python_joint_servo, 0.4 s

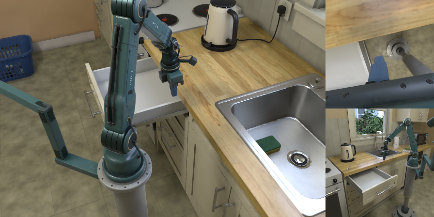R joints 1 16 126 5 34 41, 360 -29 959, 6 -7 -100, -71 -71 1, 0. Camera -512 -380 1731, 67 31 -67, 40 -92 -3
arm.servo_j([0.023, 0.281, 2.194, 0.084, 0.600, 0.711])
arm.gripper.move(0.000)

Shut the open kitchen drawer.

arm.servo_j([-0.328, 0.284, 2.217, 0.143, 0.580, 1.028])
arm.gripper.move(0.001)
